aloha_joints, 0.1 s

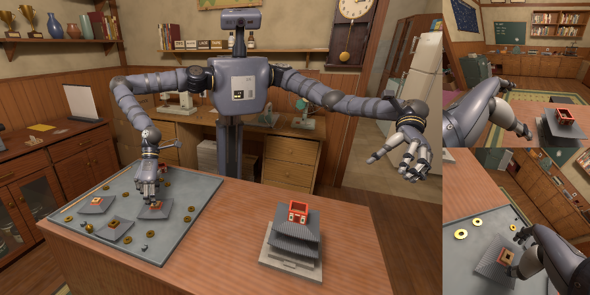R joints 57 89 -87 114 37 -41 69, 447 -460 78, 0 0 -100, 96 -27 1, 58, tips 15 10 125, 24 83 126, 6 83 126, -10 40 66, -21 39 60. L joints 73 17 -33 32 91 -58 -16, 786 144 294, 3 -70 -71, -93 24 -28, 96, tips 15 12 123, 21 -106 124, 4 -106 125, -13 -107 122, -28 -104 102. Torso joints 711. Base. Camera 1151 -387 580, -88 23 -42, 26 97 -1
[1.282, 0.300, -0.578, 0.558, 1.592, -1.017, -0.277, 1.00, 0.015, 0.012, 0.123, 0.021, -0.106, 0.124, 0.004, -0.106, 0.125, -0.013, -0.107, 0.122, -0.028, -0.104, 0.102, 0.986, 1.558, -1.515, 1.984, 0.641, -0.717, 1.207, 0.60, 0.015, 0.010, 0.125, 0.024, 0.083, 0.126, 0.006, 0.083, 0.126, -0.010, 0.040, 0.066, -0.021, 0.039, 0.060, 0.711, 0.000, 0.000, 0.000]

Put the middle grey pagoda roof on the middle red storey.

[1.280, 0.303, -0.579, 0.563, 1.591, -1.017, -0.274, 1.00, 0.015, 0.012, 0.123, 0.021, -0.106, 0.124, 0.004, -0.106, 0.125, -0.013, -0.107, 0.122, -0.028, -0.104, 0.102, 0.972, 1.555, -1.524, 1.974, 0.615, -0.700, 1.229, 0.60, 0.015, 0.010, 0.124, 0.024, 0.083, 0.126, 0.006, 0.083, 0.126, -0.010, 0.040, 0.066, -0.022, 0.039, 0.059, 0.711, 0.000, 0.000, 0.000]
